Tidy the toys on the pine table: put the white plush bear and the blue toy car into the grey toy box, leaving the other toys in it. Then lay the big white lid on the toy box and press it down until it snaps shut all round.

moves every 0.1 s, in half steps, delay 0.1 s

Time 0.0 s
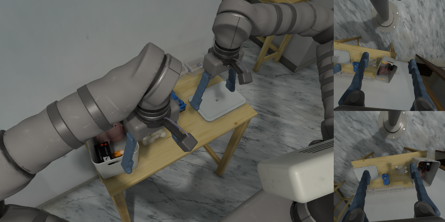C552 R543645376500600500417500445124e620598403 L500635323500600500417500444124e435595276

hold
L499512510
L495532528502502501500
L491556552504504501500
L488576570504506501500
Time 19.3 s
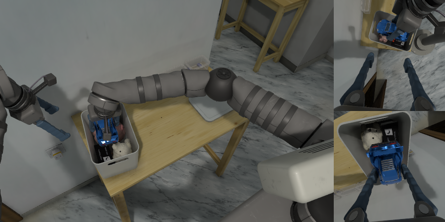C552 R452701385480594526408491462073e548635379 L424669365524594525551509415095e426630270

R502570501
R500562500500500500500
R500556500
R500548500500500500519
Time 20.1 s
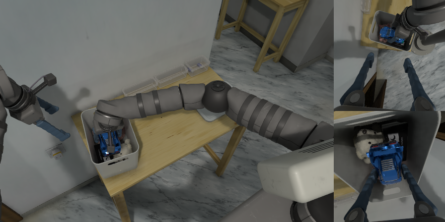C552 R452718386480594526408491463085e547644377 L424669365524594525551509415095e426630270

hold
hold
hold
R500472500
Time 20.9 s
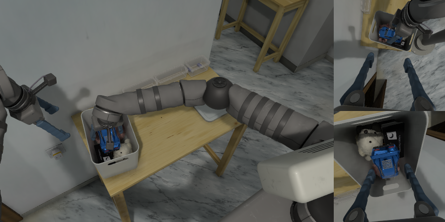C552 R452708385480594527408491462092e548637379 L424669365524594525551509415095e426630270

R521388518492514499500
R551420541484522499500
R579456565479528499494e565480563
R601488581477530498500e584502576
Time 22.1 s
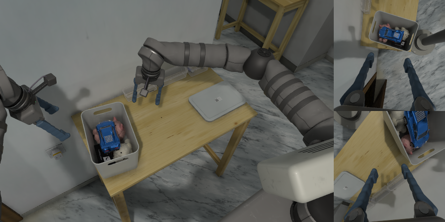C552 R494696417488599506401488504072e587633405 L424669365524594525551509415095e426630270

R619532573486524497497
R619532571486524497500e597524519
R619532571488524498496
R620534569488522498500
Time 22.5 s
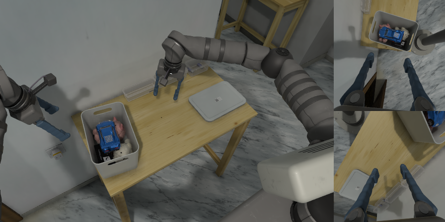C552 R514701429490599500402490519065e604637409 L424669365524594525551509415095e426630270

R621534567490522499497
R621534565491522497500
R622536563492522497500
R623536561492522497500
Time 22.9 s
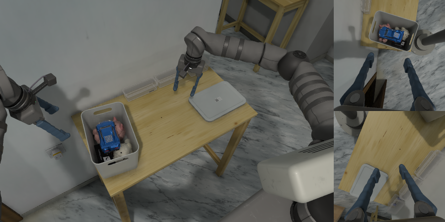C552 R535707440490599495406492532061e619640409 L424669365524594525551509415095e426630270

R623538560492522497500
R624538558492524497500
R625540556493524495500
R624542551495524496500
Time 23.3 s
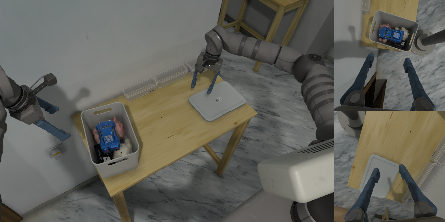C552 R555713451490599492411495545061e631642408 L424669365524594525551509415095e426630270

R620544546495524496500
R598544536495522496500
R574540526495520496500
R542528514497514497500
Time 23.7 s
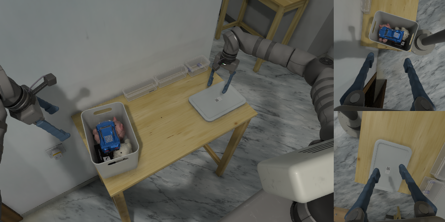C552 R574720458491599489418499557061e639644406 L424669365524594525551509415095e426630270

R519514507
hold
R500502500500500500500
hold
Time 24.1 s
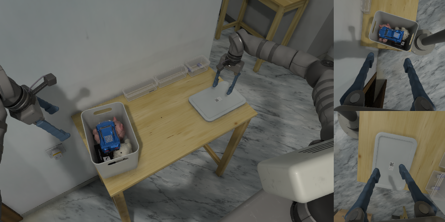C552 R578723459491599489420500560061e639645406 L424669365524594525551509415095e426630270

hold
R500526500
R500554500
R500584500
R498592499e481552493
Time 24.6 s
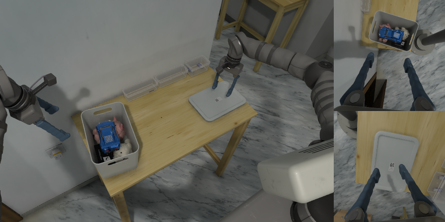C552 R578730459491599488420500560061e638648406 L424669365524594525551509415095e426630270

R500582500
R500566500
R502548501
R501538496
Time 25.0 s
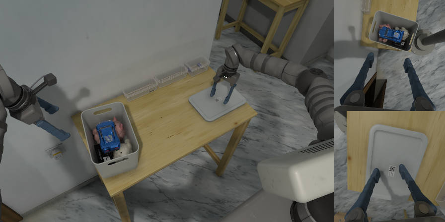C552 R578742459491599488420500560061e635655405 L424669365524594525551509415095e426630270

R508524475
R516512455
R524506432500500500497
R527506421
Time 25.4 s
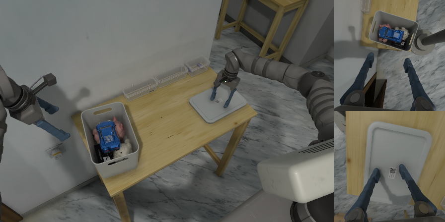C552 R580745454491599489420500560061e641656403 L424669365524594525551509415095e426630270

R526506414
R522506412498500499496
R520506412
R516506412497500501503
